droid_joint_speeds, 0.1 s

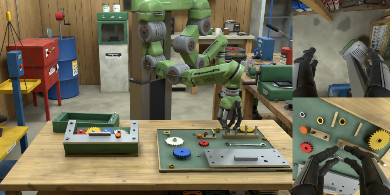R joints 0 5 64 39 127 139 57, 567 -197 935, 0 0 -100, 35 94 0, 13, tips 18 -14 147, 18 15 147, -18 15 147, -18 -15 146. L joints 92 -54 85 85 68 -157 106, 71 468 943, 0 0 -100, 66 -76 0, 126, tips 18 74 147, 18 -74 147, -18 -74 147, -18 74 147. Torso joints 731. Base. Camera 1252 -1377 1498, -68 66 -31, 70 72 0

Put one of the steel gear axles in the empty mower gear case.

[0.01, -0.01, -0.01, 0.01, 0.01, -0.01, 0.00, 0.96, 0.000, 0.010, 0.000, 0.000, -0.021, 0.001, 0.000, -0.022, 0.001, 0.000, 0.015, 0.000, 0.00, 0.00, 0.00, 0.00, 0.00, 0.00, 0.00, 0.00, 0.000, 0.000, 0.000, 0.000, 0.000, 0.000, 0.000, 0.000, 0.000, 0.000, 0.000, 0.000, 0.000, 0.000, 0.000, 0.00]
